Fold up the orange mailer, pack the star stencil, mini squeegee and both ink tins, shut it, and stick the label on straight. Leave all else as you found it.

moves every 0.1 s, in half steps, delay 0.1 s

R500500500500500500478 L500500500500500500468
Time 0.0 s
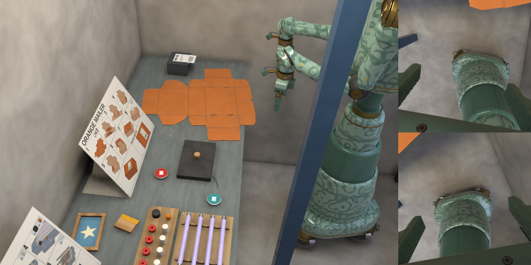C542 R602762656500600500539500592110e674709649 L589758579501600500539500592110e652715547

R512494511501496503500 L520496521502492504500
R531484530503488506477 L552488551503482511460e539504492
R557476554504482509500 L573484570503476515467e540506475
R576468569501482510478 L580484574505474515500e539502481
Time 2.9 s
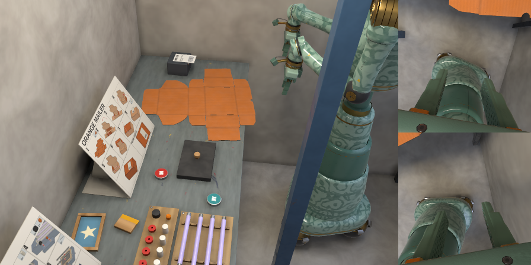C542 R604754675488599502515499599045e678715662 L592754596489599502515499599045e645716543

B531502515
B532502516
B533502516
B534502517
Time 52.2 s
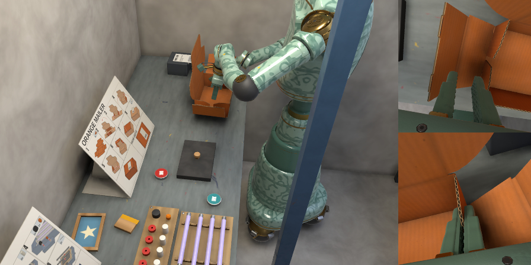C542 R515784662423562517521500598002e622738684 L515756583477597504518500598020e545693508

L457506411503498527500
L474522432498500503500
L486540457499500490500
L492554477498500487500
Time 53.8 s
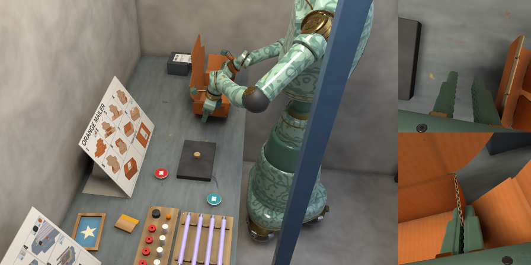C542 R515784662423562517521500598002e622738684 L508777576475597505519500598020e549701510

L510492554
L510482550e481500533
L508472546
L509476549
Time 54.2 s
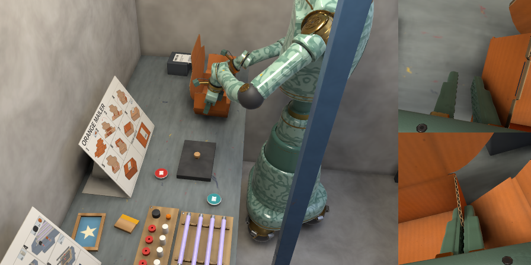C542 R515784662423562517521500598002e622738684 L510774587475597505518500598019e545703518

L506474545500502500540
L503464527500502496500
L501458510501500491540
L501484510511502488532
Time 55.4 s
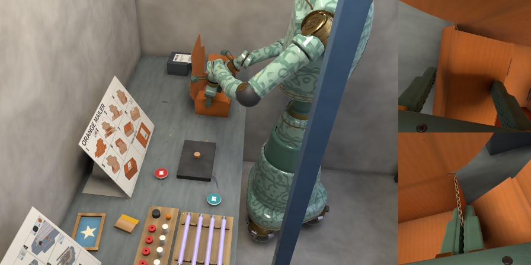C542 R515784662424562517521500598002e622738684 L514779611489596526523477595072e545710531

L495558465473494510487
L495544469487498506500
L497526485496500507460
L499514495500500504460
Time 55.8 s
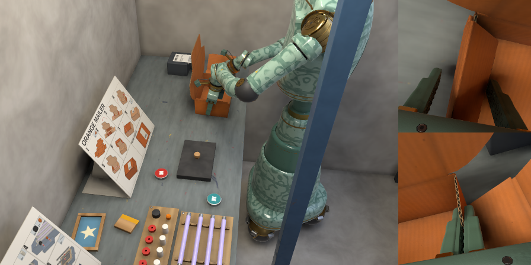C542 R516784662424562517521500598002e622738684 L514790606482598504519499598060e546713539

L500506493497500501469
hold
hold
hold
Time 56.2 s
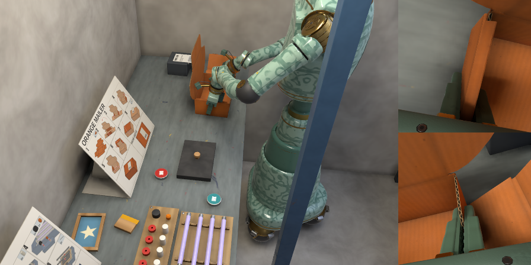C542 R516784662424562517522500598002e622738684 L513792605480598504519500598009e546713539

hold
L500500507
hold
hold
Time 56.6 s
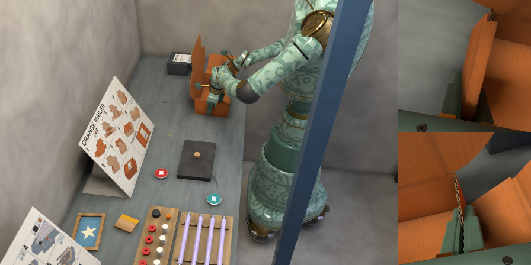C542 R516784662424562517522500598002e622738684 L513792605479598504519500598008e546713538

hold
L500500500491502516510
L497502494485502530508
L497510494488500525500
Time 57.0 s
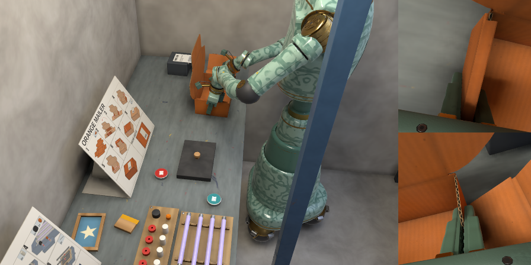C542 R516784662424562517522500598002e622738684 L513792605476597502520503598018e547714539

L499518495497500510500e503504506
L501526494
L500532493
L499530490494500503500
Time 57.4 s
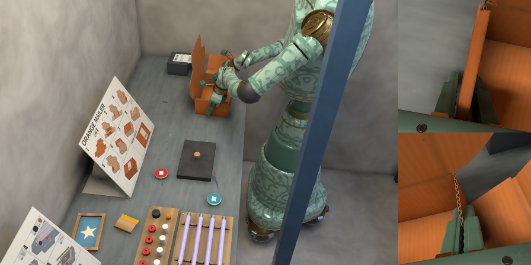C542 R516784662424562517521500598002e622738684 L513793604466594498519509598018e548715540

L498528487490500506500
L498528487491500504500
hold
L498530492500498504497
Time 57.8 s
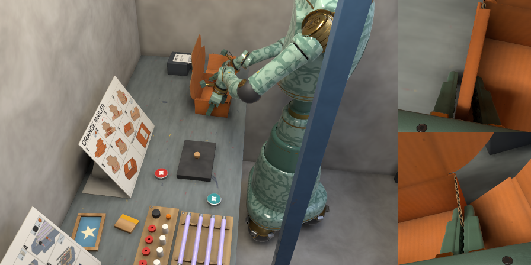C542 R516784662424562517521500598002e622738684 L513793604466594496520511597019e547715541

L500530496506498501500
L500530496505500503500
hold
L498528492
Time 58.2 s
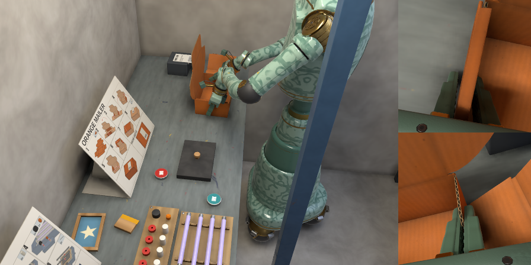C542 R516784662424562517521500598002e622738684 L513793605467595500519507598018e548715540

hold
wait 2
Re506504490
Re516506468
Re523506453
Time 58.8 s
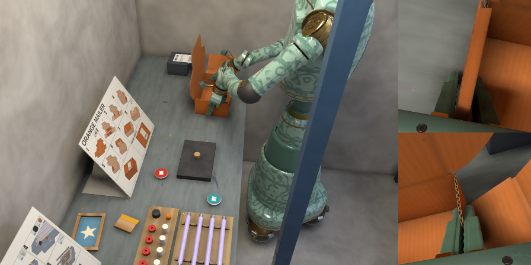C542 R516784662424562517521500598002e623738681 L513793604467595499519508598018e548715540

Re521506447
R500512500
Re507502483
hold
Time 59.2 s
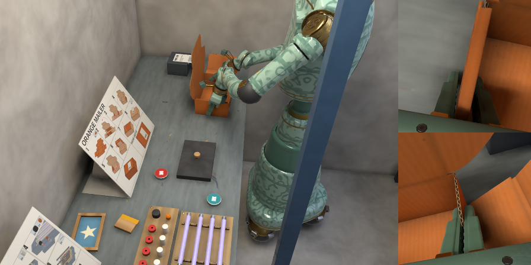C542 R516784662424562516521500598002e626739674 L513793604468595499519508598018e548715540

hold
R500512500501502498521 L499516497509500505495
R502508501499502497520 L499508502517500503500
R508484498498500496500 L499506502
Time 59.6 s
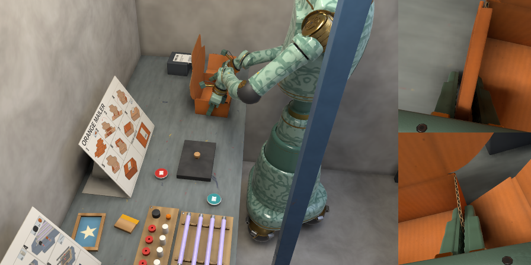C542 R516784662424563517522500598017e626739673 L513793605468595501519505598016e548715539

R514454499499500495500 L498506499506502506496
R517424507499498486500
R520408518495498476500
R520408537495496472500e476500493 L499508497500502504500
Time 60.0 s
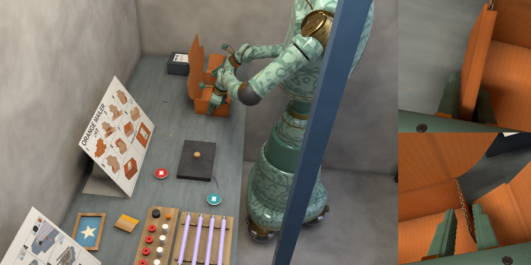C542 R519775662428568516521500598022e628739673 L513793605468595506518500598013e548715537

R517418558495496472500e461500496
R517438579494496471500e453500501 L499510497500502504496
R521462595495496469497e451498509 L499510497501502503509
R522482598495498472500e455496518
